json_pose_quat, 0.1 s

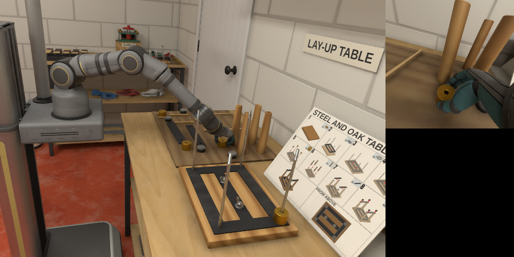R 658 -131 31, 13 48 -87, 96 -26 0, 31, tips 13 16 105, 20 60 105, 5 60 105. Base. Camera 174 -1153 571, 29 87 -40, 96 -28 9
{"arm": {"position": [0.658, -0.131, 0.031], "rotation": [0.159, -0.768, -0.586, -0.204], "gripper": 0.031, "thumb": [0.013, 0.016, 0.105], "index": [0.020, 0.060, 0.105], "middle": [0.005, 0.060, 0.105]}, "base": [0.000, 0.000, 0.000]}

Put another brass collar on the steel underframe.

{"arm": {"position": [0.658, -0.131, 0.032], "gripper": 0.016, "thumb": [0.014, 0.037, 0.099], "index": [0.019, 0.050, 0.103], "middle": [0.004, 0.049, 0.102]}}
